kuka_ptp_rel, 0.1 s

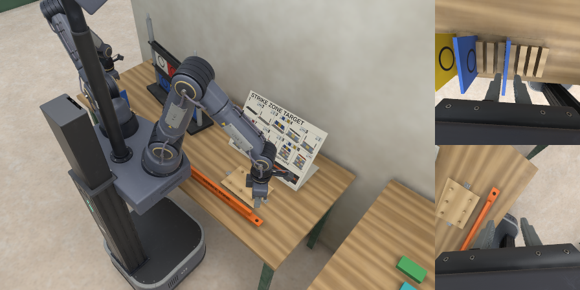R joints 55 5 -14 114 -9 43 -12, 170 -526 270, 0 1 -100, -78 -62 0, 46. L joints 80 22 28 119 -44 32 -20, 239 479 179, 0 -1 -100, -1 -100 1, 22. Torso joints 586. Base. Camera -383 -868 1227, 49 47 -73, 69 -73 -1

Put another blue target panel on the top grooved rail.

L: PTP_REL {A1 -0.22, A2 0.35, A3 -0.35, A4 -0.02, A5 -0.46, A6 -0.30, A7 0.37}
